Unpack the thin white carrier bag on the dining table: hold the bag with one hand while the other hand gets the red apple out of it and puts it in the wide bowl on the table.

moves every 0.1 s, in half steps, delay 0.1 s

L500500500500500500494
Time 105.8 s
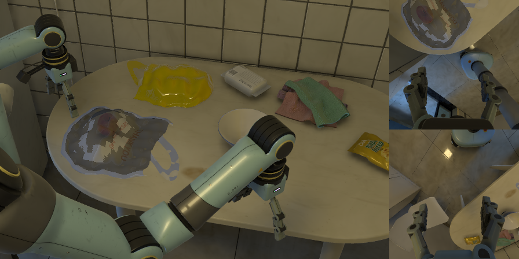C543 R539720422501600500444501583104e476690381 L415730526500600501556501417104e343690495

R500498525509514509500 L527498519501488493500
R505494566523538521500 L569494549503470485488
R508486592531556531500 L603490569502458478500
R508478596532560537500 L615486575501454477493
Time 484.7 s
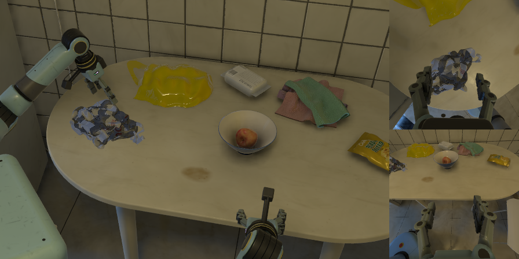C543 R545755451512556582599500486079e496781370 L429770586529595510560490420085e359752534

L453504538519576496500
L453506538519576496488
L451504539519576496500
L453506538520576498487
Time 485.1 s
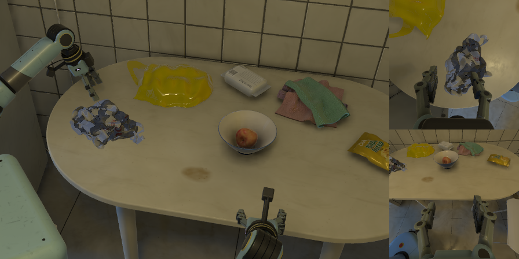C543 R545755450512556582599500486079e496781369 L420771594535593504509501400067e350745534

L452506536520576498500
L452512534520572498490
L452522534517562497500
L453538531512544500500
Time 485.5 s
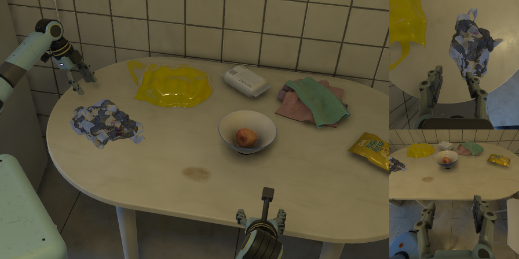C543 R545755451512556582599500486079e496781370 L410773601538593497458514411049e352743536

L451552527507522501500
L454562521
L463568516
L479570507
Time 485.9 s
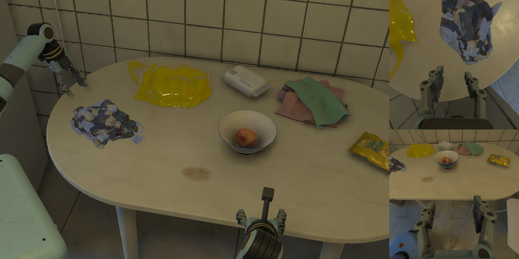C543 R545755451512556582599500486079e496781370 L400783607538592494440519422048e354743536

L496570500
L505560493
L512544489
L518526483
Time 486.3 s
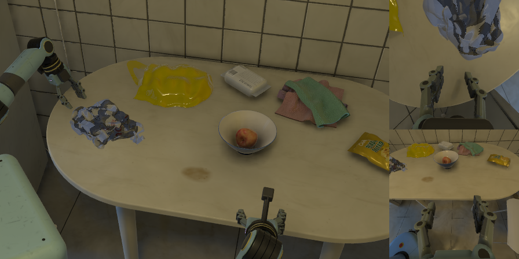C543 R545755451512556582599500486079e496781370 L398797608538592494441519422048e355748535

L522510478
L526502476
L526498476
L528498475
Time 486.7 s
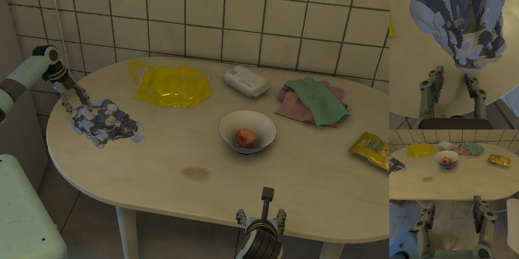C543 R545755451512556582599500486079e496781370 L402800604537593495441519422048e352750533

L528498475
L527498474
L527498474
L526498476
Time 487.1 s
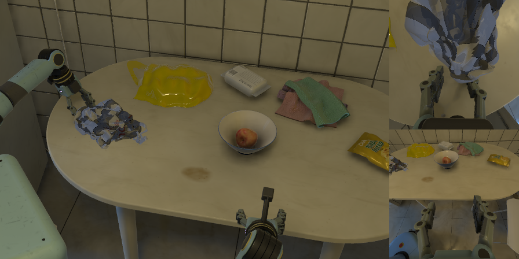C543 R545755451512556582599500486079e496781370 L408800599537593495441519422048e350752531

L526500476
L522500481
hold
L503498496
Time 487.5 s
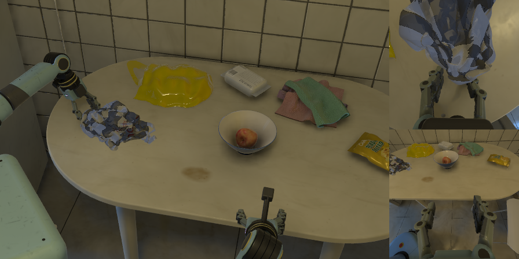C543 R545755451512556582599500486079e496781370 L413800594537593495441519422048e349753530

hold
hold
hold
hold
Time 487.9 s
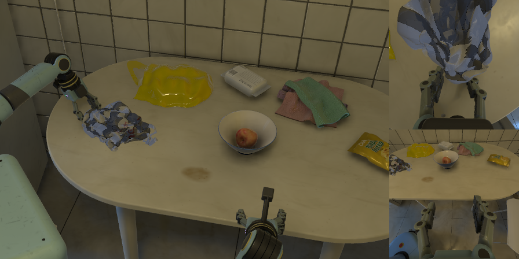C543 R545755451512556582599500486079e496781370 L414800594537593494441519422048e349754530

hold
hold
hold
hold
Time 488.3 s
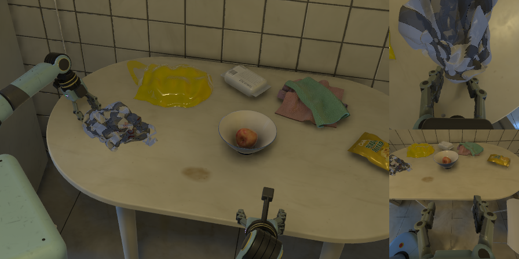C543 R545755451512556582599500486079e496781370 L414800594537593494441519422048e349753530

hold
hold
hold
hold
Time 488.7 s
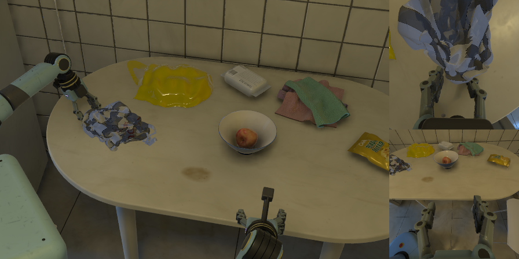C543 R545755451512556582599500486079e496781370 L414800594537593494441519422048e349753530

hold
hold
hold
hold
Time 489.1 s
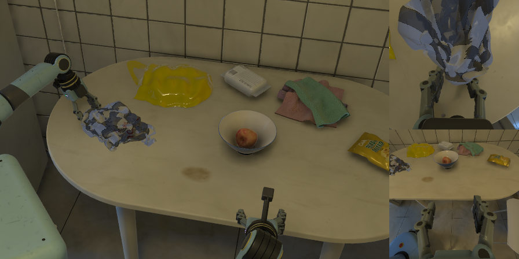C543 R545755451512556582599500486079e496781370 L414800594537593494441519422048e349753530

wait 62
L503498489500510500500
L507498480500518500500
L510498474500524500500
L510500474500524500500
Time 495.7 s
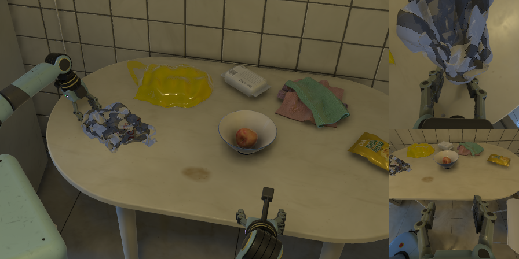C543 R545755451512556582599500486079e496781370 L414800592537593492436519426048e349754530

L510500474500524500500
L509500475498522501500
L505498484498516501500
hold
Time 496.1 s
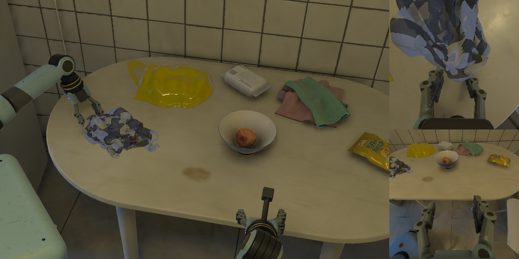C543 R545755451512556582599500486079e496781370 L416800587535593486424519437048e351755530

hold
hold
hold
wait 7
L487490518
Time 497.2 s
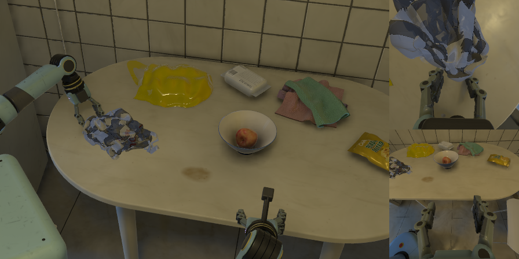C543 R545755451512556582599500486079e496781370 L417800586534593485422518440048e351756530

L476476539502500499504
L473460545
L475448537500500500512
L483430528
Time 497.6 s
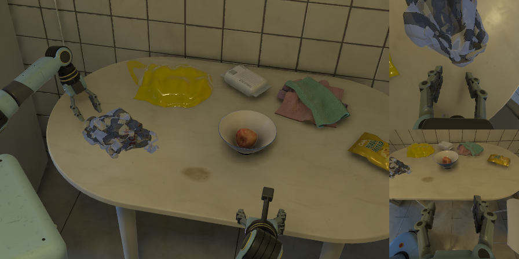C543 R545755451512556582599500486079e496781370 L412795593534593485422519440054e354753532

L488416520500500500513
L493408516
L494406515500500500513
L494406515
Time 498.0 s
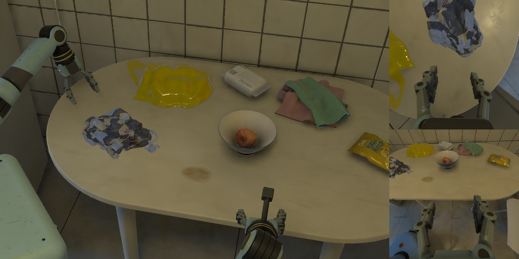C543 R545755451512556582599500486079e496781370 L410777597535593485423519440073e357746536

L493412513
L495442507
hold
hold
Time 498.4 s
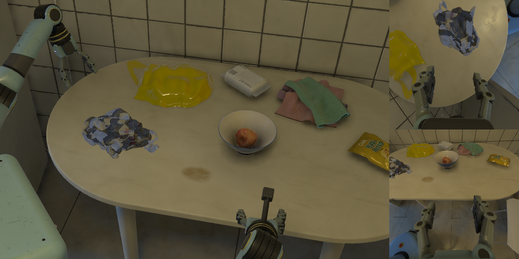C543 R545755450512556582599500486079e496781370 L408763599535592485423519440080e362740539

hold
hold
hold
hold
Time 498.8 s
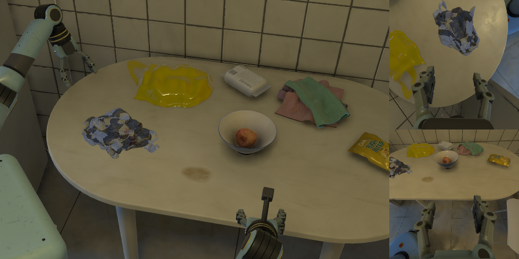C543 R545755451512556582599500486079e496781370 L409763599535593485423519440080e362740539

hold
hold
hold
hold
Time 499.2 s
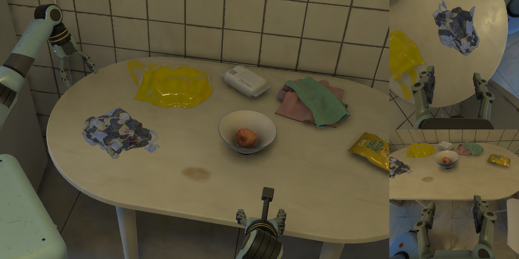C543 R545755451512556582599500486079e496781370 L409763599535593484423519440080e362740539

done
